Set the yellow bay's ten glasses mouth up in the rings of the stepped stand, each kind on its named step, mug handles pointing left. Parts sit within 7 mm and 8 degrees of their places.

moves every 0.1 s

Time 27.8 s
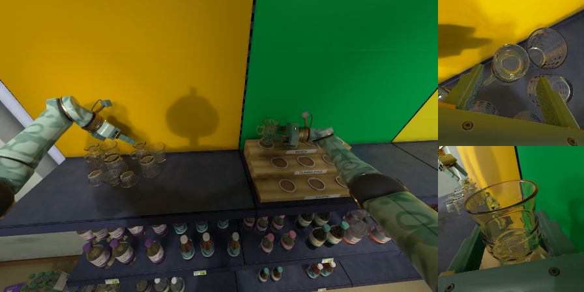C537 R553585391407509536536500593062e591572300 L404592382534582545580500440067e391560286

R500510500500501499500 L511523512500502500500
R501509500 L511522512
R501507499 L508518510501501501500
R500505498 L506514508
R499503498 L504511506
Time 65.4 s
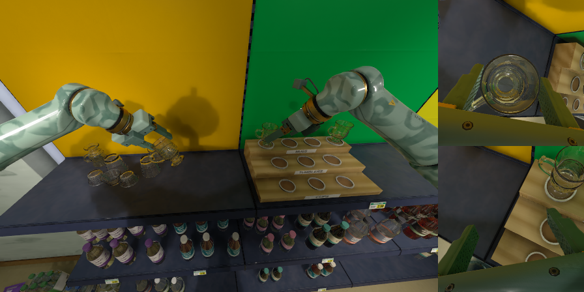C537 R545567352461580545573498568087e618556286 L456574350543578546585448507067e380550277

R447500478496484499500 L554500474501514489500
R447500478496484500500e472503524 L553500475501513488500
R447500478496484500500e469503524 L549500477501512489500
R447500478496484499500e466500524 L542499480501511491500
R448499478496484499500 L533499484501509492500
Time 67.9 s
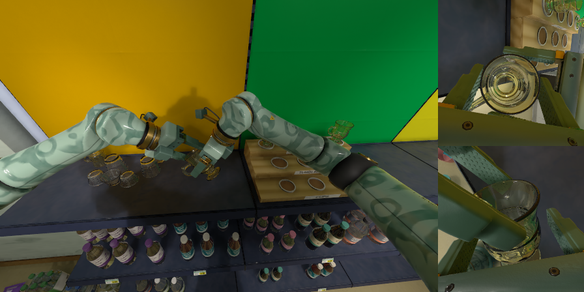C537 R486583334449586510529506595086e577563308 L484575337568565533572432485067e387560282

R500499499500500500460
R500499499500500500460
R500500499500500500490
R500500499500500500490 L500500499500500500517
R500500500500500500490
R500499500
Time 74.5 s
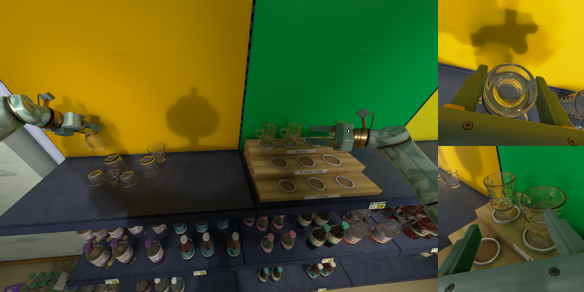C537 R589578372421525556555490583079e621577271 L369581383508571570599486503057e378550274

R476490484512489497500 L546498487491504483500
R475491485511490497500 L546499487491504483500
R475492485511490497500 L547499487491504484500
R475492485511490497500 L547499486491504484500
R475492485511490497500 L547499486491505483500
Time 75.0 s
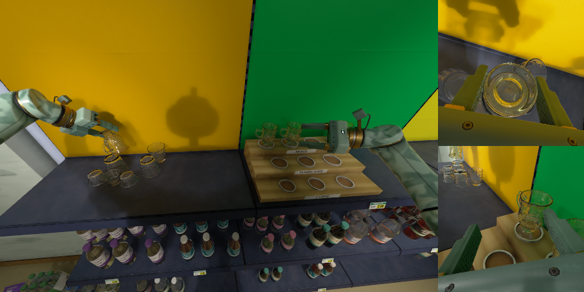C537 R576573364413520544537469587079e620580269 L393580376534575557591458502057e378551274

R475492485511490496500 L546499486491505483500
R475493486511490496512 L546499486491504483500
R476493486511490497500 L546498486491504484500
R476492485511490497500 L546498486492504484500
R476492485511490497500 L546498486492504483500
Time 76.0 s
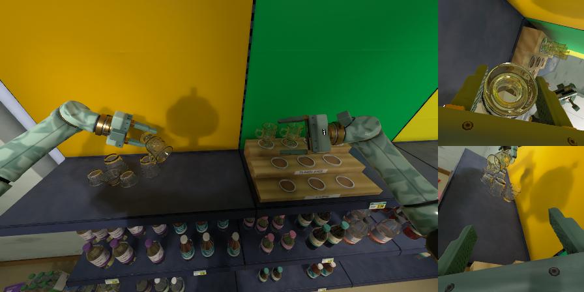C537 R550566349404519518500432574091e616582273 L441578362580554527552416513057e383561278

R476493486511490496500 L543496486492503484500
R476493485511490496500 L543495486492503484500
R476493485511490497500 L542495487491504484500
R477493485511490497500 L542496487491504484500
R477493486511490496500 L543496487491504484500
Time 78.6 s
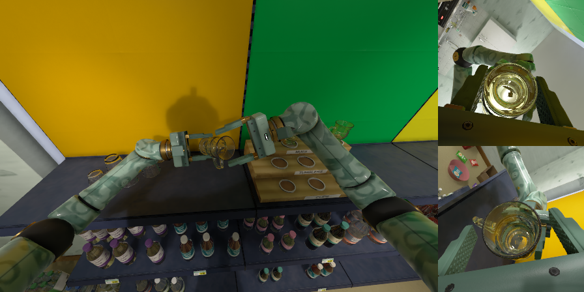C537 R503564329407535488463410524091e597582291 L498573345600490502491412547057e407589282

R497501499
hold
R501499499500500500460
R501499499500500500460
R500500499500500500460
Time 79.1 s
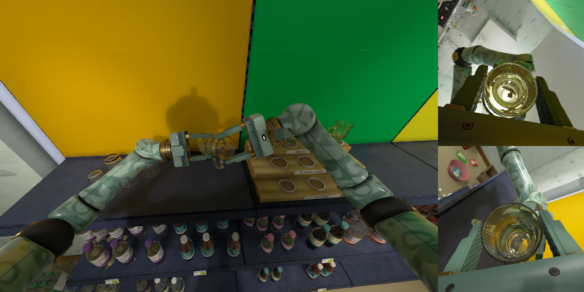C537 R502564329407535488463410524068e597582292 L498573345600490502491412547057e407589282

R500500500500500500490
R500500500500500500490 L500499499500500500516
R500499500500500500490
R500499499
R500499499 L500500500
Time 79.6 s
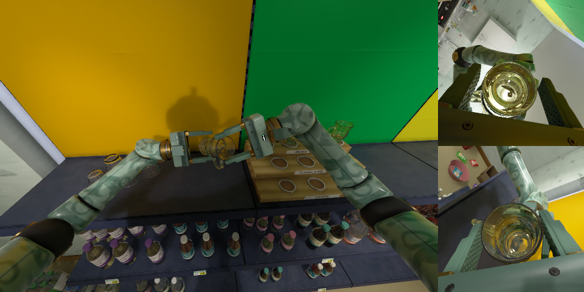C537 R502564329407535488463410524068e597582292 L498573345600490502491412547073e407588282

R501499500500501500500 L498500500
R505499502499503500500 L486501499
R510499504497505501500 L471503499501500500500
R517499506494507502500 L460506499503499503500
R523499509492510502500 L457507501505499506500
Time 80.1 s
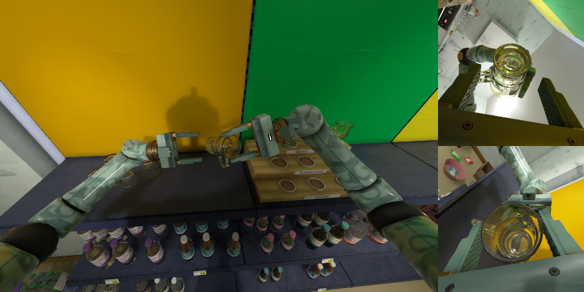C537 R508564332406533494467412533068e600583289 L485575345600493502493411544073e401587279

R529499512491513502500e516506484 L466507504508499509500
R533499513490514502500 L477508507510499512500
R534500514489514503500 L484508508511499514500
R534500515489515503500 L484508509512499514500
R533500514489515502500 L483508508512499514500
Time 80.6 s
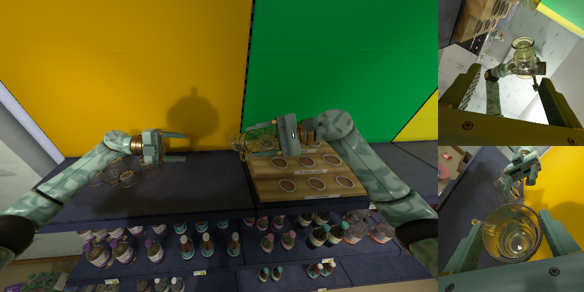C537 R523564338405530511480419555068e609584280 L473579349599513504511405528073e394579279

R533500514489515502500 L482508508512499514500
R533500514489514502500 L483508508512499514500
R534500514489514502500 L483508508511499514500
R534500514489515502500 L483507509511498514500
R534501514489515502500e511497487 L482507509512498514500
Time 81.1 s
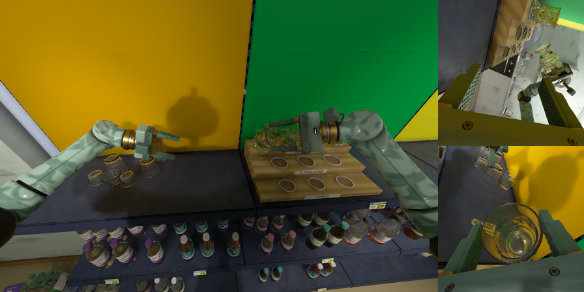C537 R543564347411532532503434575068e617582272 L463584354592538513537407506073e389572279

R534500514489515503500e509497489 L482507509512499514500
R534500514489515503500e510495489 L482507509512499514524
R535501514489515502500e510492491 L482507509512498514500
R535501514489515502500 L482507509512498514500
R535501513489514502500 L481507509511499514500
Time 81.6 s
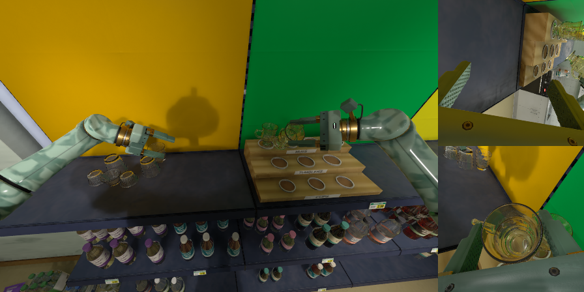C537 R560565354419536546525450583068e622579266 L454587359581554524558419489097e385567278

R535501513489514502500 L482506509511499514500
R535500513489515502500 L482506510512498514500
R535501513489515502500 L481506510512498514500
R535501513489515502500 L481506509512499514500
R535501513489515502500 L481506509512499513500
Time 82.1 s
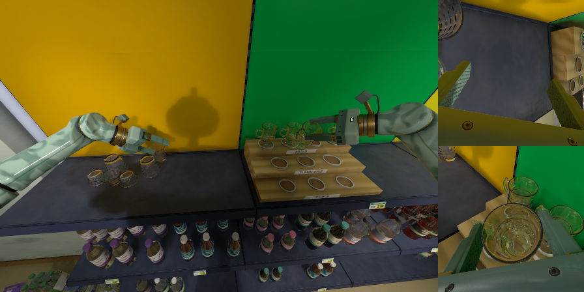C537 R581566362433545559552471581068e627572264 L443591365563567541578443473097e382563276

R535501513490515502500 L481506510512499513500
R535502513489515502500e502491504 L481505510511498514500
R535502513489515501500e501490506 L481504510511498514500
R535501514489515501500e500489508 L481504509512498514500
R535502516489515502500e498488512 L481504509512499514500
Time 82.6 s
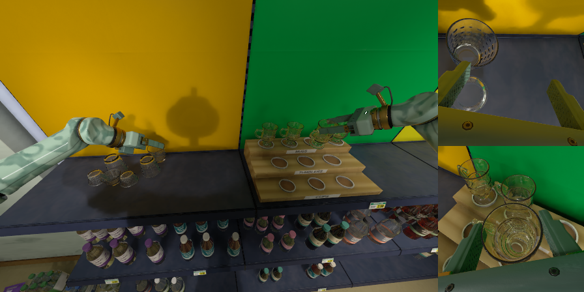C537 R600567369449556565573489567068e628566267 L433594370544569557590471466097e380562273

R534504520489515502500e494489518 L481505509512499514500
R531508530490514502500e486490529 L482504510511499513500
R525511539492511501500e478489538 L483504509510498511500
R513512542495507501500e473488540 L485503507508498509500
R502512539e471488538 L489503505507499508500
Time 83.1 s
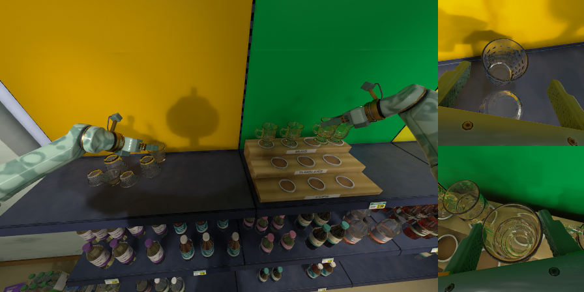C537 R613573387459564565585501553068e619560283 L425596375529565570593497465097e378562271

R497509531 L494501502
R497506523
R498503513501500499500
L500499499500500500500
hold
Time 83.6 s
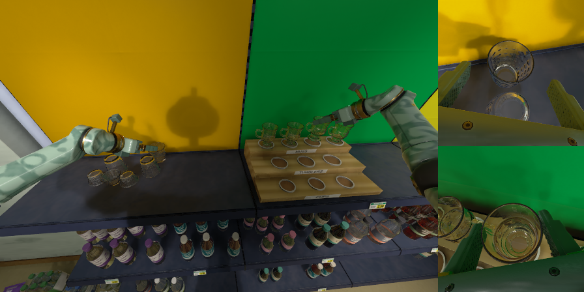C537 R612576396460564565585500553068e610555293 L424597376527564572594500465097e378562270

hold
hold
hold
R499498498
hold
hold
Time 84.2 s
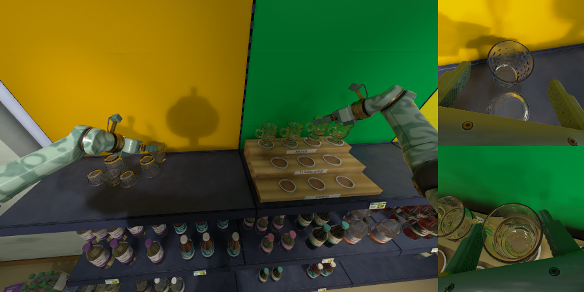C537 R612575396460564565585500553068e610556293 L424596376527564572593500465097e378562271

hold
hold
R500503500500498500500 L503507508
R500507500500496501500 L506515516
R500510500500496501500 L508519520
R500510500 L507519521
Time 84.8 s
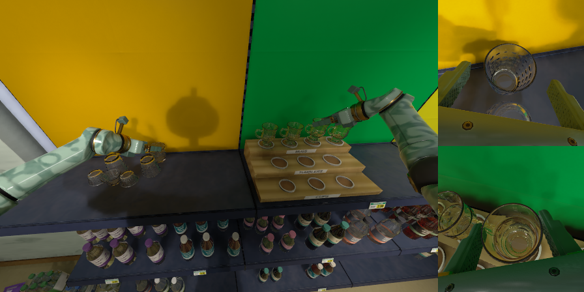C537 R612578396456564563583500556068e608554295 L426602381527565571593500464097e382565275

R500508499 L506515517
R500506499 L504511512
R500503498 L503508509
L502508507
L502505504
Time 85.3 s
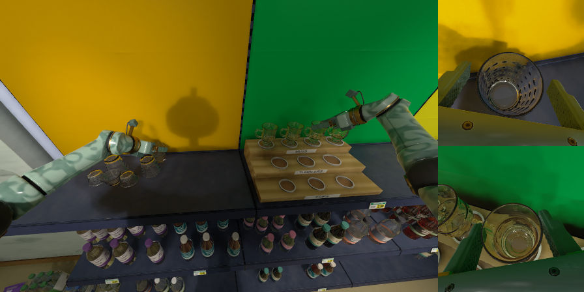C537 R612581396456564563582500557068e608556295 L429608389527564572593500464097e389568281

hold
hold
R500499499500500500515 L500499499500500500460
L500499499500500500460
L500499500500500500460
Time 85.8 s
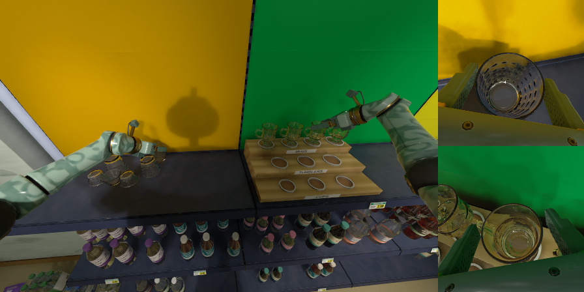C537 R612581396456564563582500557083e608556295 L429609389527564572593500464077e390568281

L500499500500500500490
R500498499 L500498499500500500490
R504490494 L500490499500500500490
R508480487 L500480499
R510470479500499500500 L504468496500502500500
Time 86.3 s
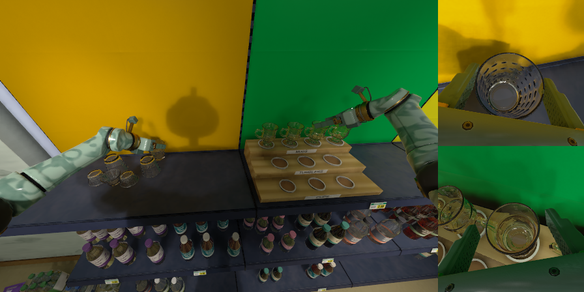C537 R614576392456564563582500557083e611555292 L429604389527565571593500464077e389567281

R506465474500497501500 L511461491500505499500
R487471471501493501500 L522464483501510499500
R466482471501490502500 L532473475501516498500
R453492473500488503500 L537480472501518497500
R450497475500487503500e504517490 L539482471501519497500
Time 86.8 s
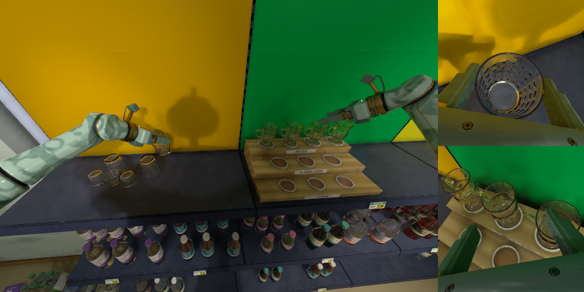C537 R601565378446563556573502568083e621558282 L443588378545563563582498443077e385561280

R449499476501487503500 L539482471501519497500
R450499477501487503500 L539482471501519497500
R450499476501487503500 L539482470501519497500
R450499476501487503511 L538482469502519497500
R449499476501486503500 L538482469501519497500
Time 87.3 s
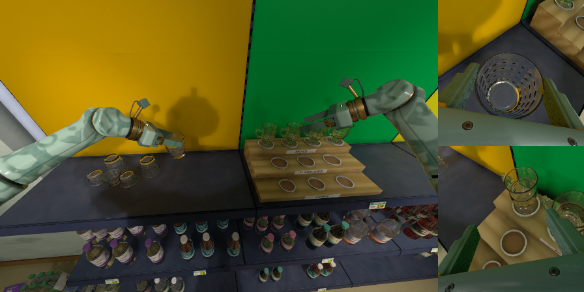C537 R577565367433559545557503582083e621566279 L461580364565560547561496421077e384560279

R449499476500486503500 L538482470501519497500
R450499476500487503500 L538482470501519497500
R451500476500487503500 L538482469501519497500
R451499476501487503500e486514509 L537482469501519497500
R451498476501487503500 L536482469501518497500
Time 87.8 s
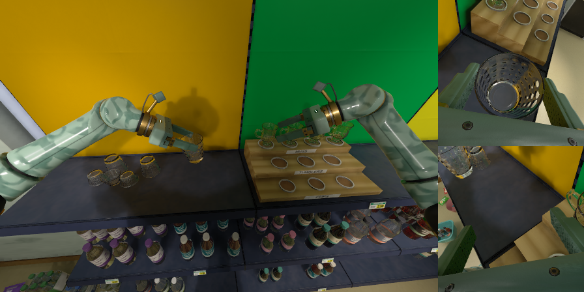C537 R548565353421555526534504594094e616571281 L483570346581555520527495404077e389559284

R451499476501488503500 L534483470501517497500
R451499476501488503500 L532484472501517498500
R452499476501487503500 L528486476501515498500
R453498476500487503500 L522489481501511498500
R455498476500488502500 L512493489500506499500
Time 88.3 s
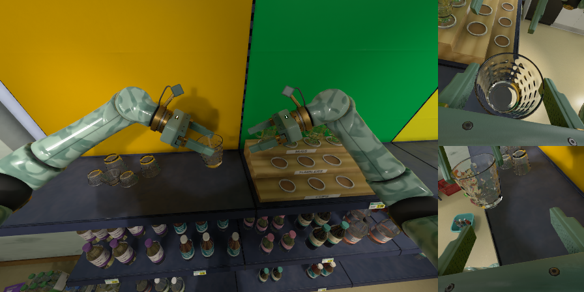C537 R524565342415552509513504599094e607576288 L497563334585552500503496400077e397558290

R457498478501489502500e476509513
R463499481501491502500
R471499485500493502500 L499500499
R484499491500496501500
hold
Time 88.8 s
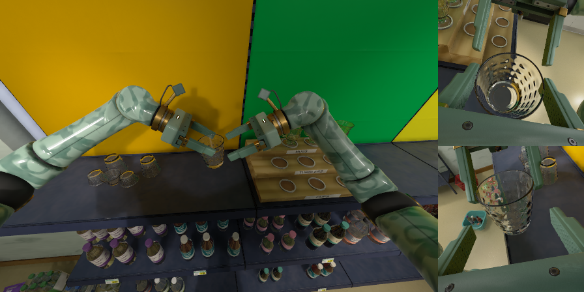C537 R507564333413549497499504600094e597579293 L498563333585552499501496400077e398558291

hold
hold
hold
hold
hold
R501500500
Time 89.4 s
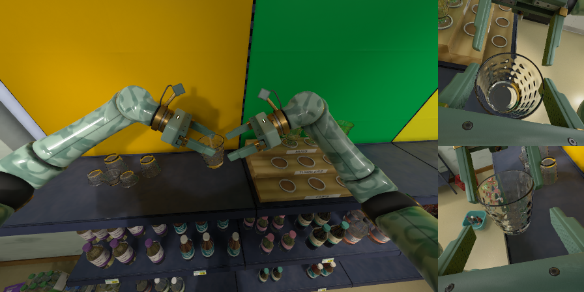C537 R507564333413549497499504600094e597579293 L498563333585552499501496400077e398558291

hold
hold
R500500499
hold
R493504498500499501500
R481510497
